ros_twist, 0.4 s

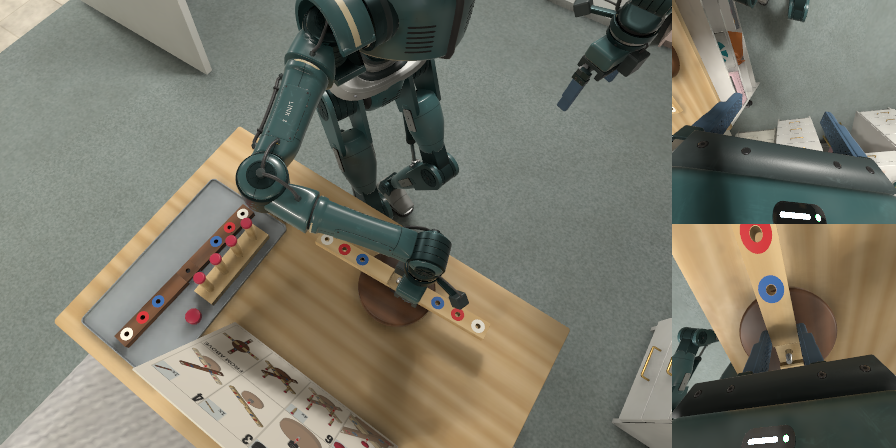R 483 -313 72, 1 0 -100, 41 -91 0, 36. L 398 123 312, 0 0 -100, 0 100 0, 110. Base. Camera 606 -571 965, -34 21 -91, 56 83 -2

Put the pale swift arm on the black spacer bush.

right_twist: {linear: {x: 0.000, y: 0.000, z: -0.002}, angular: {x: 0.00, y: 0.00, z: 0.00}}
right_gripper: {position: 0.048}
left_twist: {linear: {x: 0.000, y: 0.000, z: 0.000}, angular: {x: 0.00, y: 0.00, z: 0.00}}
left_gripper: {position: 0.110}
cmd_vel: {linear: {x: 0.000, y: 0.000}, angular: {z: 0.000}}
